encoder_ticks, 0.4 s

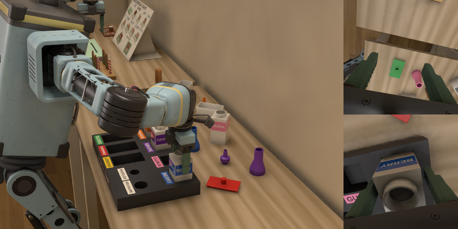R joints 102 90 -105 128 -102 75 49, 309 -420 90, 0 0 -100, -16 -99 0, 71. L joints 103 85 -66 119 100 -108 -64, 349 435 292, 0 0 -100, 99 -17 0, 71. Torso joints 475. Base. Camera -287 -1472 829, 43 80 -43, 88 -48 -1
3210,3074,857,3504,885,2898,2600,71,3215,3010,1301,3400,3180,822,1318,71,475,0,0,2048

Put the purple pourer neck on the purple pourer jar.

3224,3085,878,3516,906,2927,2596,71,3215,3011,1301,3401,3180,822,1318,71,475,0,0,2048
